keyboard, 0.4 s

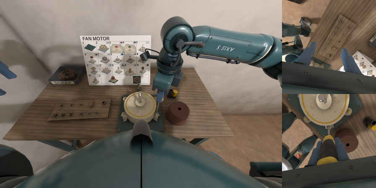R 78 295 241, 0 100 -1, 44 1 90, 29. L -389 195 206, 0 100 1, -33 -1 94, 62. Base. Head 0 50. Camera 493, 0 77 64, 100 0 0

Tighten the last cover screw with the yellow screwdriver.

R> d1 f7 e2 x28
